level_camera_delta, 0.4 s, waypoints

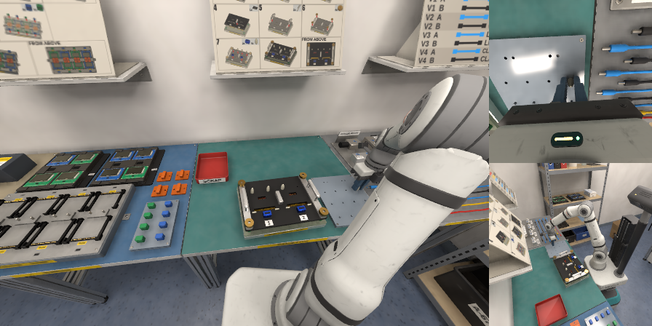R 458 520 415, 0 100 0, 99 0 16, 13. Base. Camera 549, 0 68 73, 100 0 0

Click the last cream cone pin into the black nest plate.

R500495500500500500487 B500500500
